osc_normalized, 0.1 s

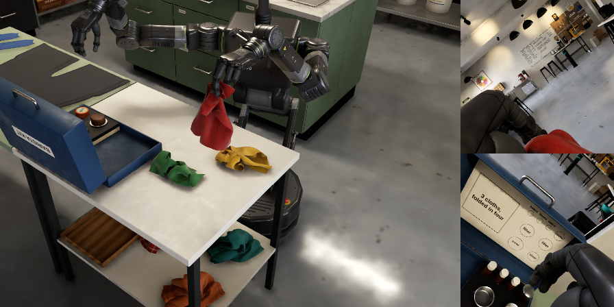R 478 -528 329, 10 -4 -99, 94 -34 11, 40, tips 15 20 124, 23 74 126, 6 74 125, -10 40 66, -21 39 60. L 719 14 403, 52 -24 -82, -74 34 -57, 0, tips 14 -35 125, 24 -49 125, 7 -51 127, -10 -43 56, -22 -42 51. Base. Camera 1781 335 1044, -77 -20 -61, -28 96 3

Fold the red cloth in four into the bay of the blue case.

[-0.005, 0.000, 0.000, 0.000, 0.000, 0.000, 0.17, 0.000, 0.000, 0.000, 0.000, 0.000, 0.000, 0.000, 0.000, 0.000, 0.000, 0.000, 0.000, 0.000, 0.000, 0.000, -0.003, 0.001, 0.002, 0.000, 0.000, 0.000, 1.00, 0.000, 0.000, 0.000, 0.000, 0.000, 0.000, 0.000, 0.000, 0.000, 0.000, 0.000, 0.000, 0.000, 0.000, 0.000, 0.000, 0.000, 0.000]
